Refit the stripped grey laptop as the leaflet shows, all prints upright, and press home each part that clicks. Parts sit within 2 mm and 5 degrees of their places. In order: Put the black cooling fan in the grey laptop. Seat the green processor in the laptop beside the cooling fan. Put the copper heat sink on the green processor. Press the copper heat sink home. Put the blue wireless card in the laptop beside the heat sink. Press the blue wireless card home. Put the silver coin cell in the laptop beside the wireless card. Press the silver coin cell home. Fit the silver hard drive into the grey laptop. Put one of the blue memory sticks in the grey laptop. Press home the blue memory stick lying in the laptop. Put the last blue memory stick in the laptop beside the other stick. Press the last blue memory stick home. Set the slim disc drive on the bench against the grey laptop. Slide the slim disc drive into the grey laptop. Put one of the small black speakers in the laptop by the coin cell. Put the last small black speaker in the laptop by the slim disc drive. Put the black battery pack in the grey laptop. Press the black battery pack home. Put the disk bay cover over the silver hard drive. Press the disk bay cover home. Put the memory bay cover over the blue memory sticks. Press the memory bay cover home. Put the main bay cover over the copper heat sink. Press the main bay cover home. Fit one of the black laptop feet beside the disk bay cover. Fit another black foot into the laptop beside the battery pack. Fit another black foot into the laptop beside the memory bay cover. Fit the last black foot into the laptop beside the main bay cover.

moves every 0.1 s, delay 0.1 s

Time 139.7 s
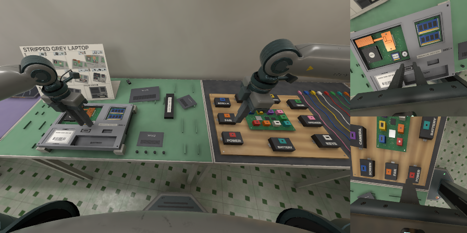C551 R564607332500600500497500400000e644537302 L399619337499600496598501481029e340555276

L527499558494543503500
L527498560494545505500e546502571
L527498562494545505500e550497568
Re500498500 L526497562495545506500e553496563
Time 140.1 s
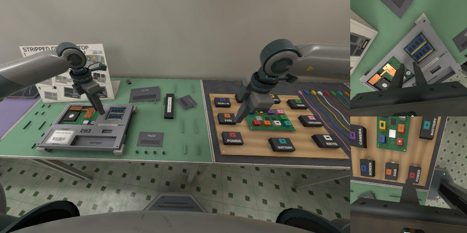C551 R564607332500600500497500400000e644536301 L407619357492599490577500436029e352558299

L525497562496544507500e553495556
L523497561498545508500
L520498559499545508500
L517498558500545508500
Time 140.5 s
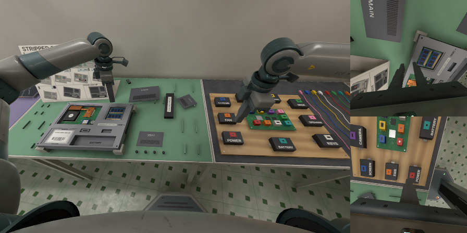C551 R564606331500600500497500400000e644535301 L415618375482598491541499409029e369555319

L514498557500544508500
L512498559501543508500
L509498564502541507500e537491522
L504498571504541507500
